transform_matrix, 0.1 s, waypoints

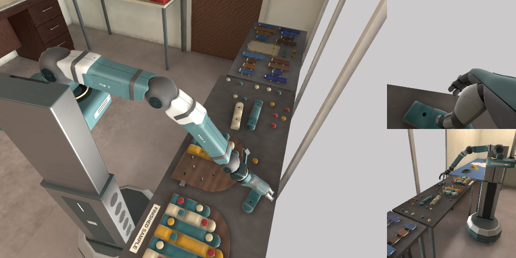R 60 -734 80, 33 -23 -91, -49 -87 4, 57, tips 15 10 124, 21 83 125, 4 83 125. Base. Camera -491 -560 997, 65 14 -74, 24 -97 2
matrix: 0.804 -0.492 0.334 0.060 -0.437 -0.870 -0.229 -0.734 0.403 0.038 -0.914 0.080; gripper: 0.057; thumb: 0.015 0.010 0.124; index: 0.021 0.083 0.125; middle: 0.004 0.083 0.125
base: 0.000 0.000 0.000

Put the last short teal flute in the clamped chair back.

matrix: 0.802 -0.496 0.334 0.061 -0.441 -0.868 -0.230 -0.735 0.404 0.037 -0.914 0.080; gripper: 0.058
base: -0.056 -0.002 0.094
